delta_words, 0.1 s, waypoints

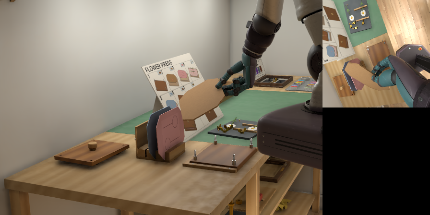R 170 276 1481, -86 50 10, 51 83 25, 0, tips 15 40 125, 24 55 126, 6 54 125, -10 42 56, -22 42 51. Base. Camera 505, -1 22 98, 100 4 0

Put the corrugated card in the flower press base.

R right 47 down 79 near 11 tipnear 11 cw 20 tipleft 5t502512496i498495498m500493496r500500500l501499501
